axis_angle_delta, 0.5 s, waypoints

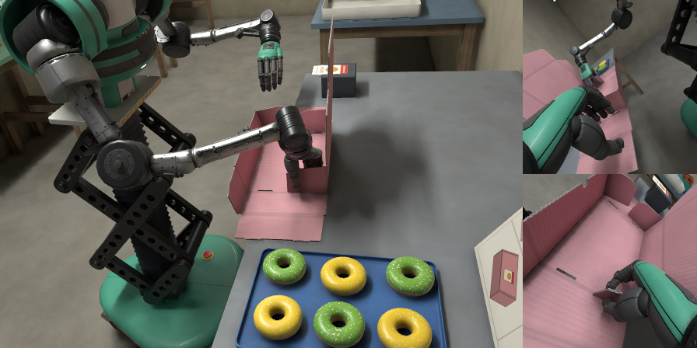R 491 -161 824, 1 -11 -99, 4 99 -11, 24, tips 15 42 122, 21 54 121, 2 108 126, -12 109 120, -28 79 109. L 348 256 895, 5 -36 -93, -10 93 -36, 44, tips 15 -17 124, 21 -76 125, 4 -77 125, -12 -77 121, -28 -78 110. Base. Camera 625 -989 1442, -21 80 -56, 98 19 -10

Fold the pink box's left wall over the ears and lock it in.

right position: -0.2 0.0 -1.1; rotation: -0.88 0.47 0.06 2.2; gripper: 0.9; thumb: 0.3 1.2 -0.5; index: 0.0 -0.8 -0.3; middle: 0.0 0.3 0.0; ring: 0.0 0.0 0.0; little: 0.0 0.1 0.0
left position: 0.1 3.5 -3.1; rotation: -1.00 -0.09 -0.03 9.2; thumb: 0.0 0.0 0.0; index: 0.0 0.0 0.0; ring: 0.0 0.0 0.0; little: 0.0 0.0 0.0
